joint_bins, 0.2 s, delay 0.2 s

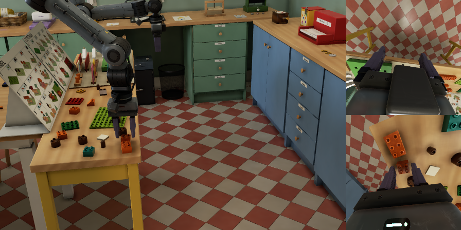R joints 27 66 -61 60 -52 -4 -9, 339 -609 793, 0 0 -100, -100 8 0, 43. L joints 12 -2 -10 88 3 -100 8, 495 170 894, 0 0 -100, 0 -100 0, 94. Torso joints 554. Base. Camera 416 -1845 1389, 6 91 -40, 100 -9 -4

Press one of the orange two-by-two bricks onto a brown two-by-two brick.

128 126 128 125 129 128 127 116 128 128 128 128 128 128 128 255 128 128 128 128
